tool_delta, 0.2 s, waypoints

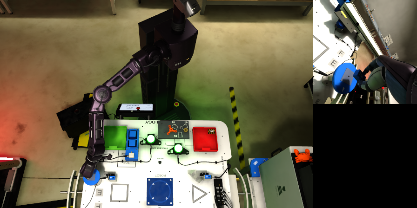R -351 1326 267, -32 94 9, -25 1 -97, 7, tips 13 26 104, 14 53 105, 5 38 53, -8 35 48, -18 34 43. Base. Camera 1523, 0 89 46, 100 0 0

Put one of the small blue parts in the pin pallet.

R489481483504500514493t501512496i502488496m500500500r500500500l500500500 B500500501
